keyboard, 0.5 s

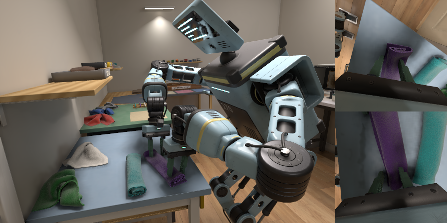R -65 377 753, -2 96 -26, -87 -15 -46, 41. L 10 378 611, -18 98 3, -88 -14 -46, 41. Base. Camera 1162, -1 25 97, 100 5 0

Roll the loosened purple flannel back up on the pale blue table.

R> a2 s1 x11 L> a3 s1 x12
